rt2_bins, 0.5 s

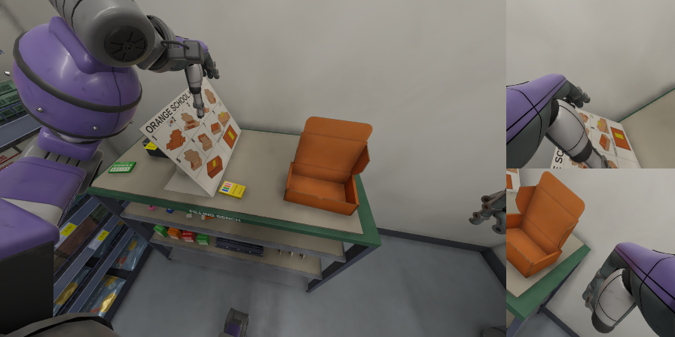R 416 -329 1088, 19 7 -98, 92 33 21, 0, tips 21 44 80, 17 48 125, 6 43 75, -10 40 66. L 457 261 1235, 37 6 -93, -91 -16 -38, 96, tips 15 12 123, 21 -105 124, 4 -106 126, -12 -107 122. Base. Head 20 46. Camera 124 28 1391, 65 24 -72, 34 -94 0

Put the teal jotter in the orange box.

0 128 128 128 128 128 128 255 128 128 128 128 128 128 128 128 128 128 128 128 128 128 128 128 128 128 0 128 128 128 128 128 128 128 128 128 128 128 128 117 196 110 128 128
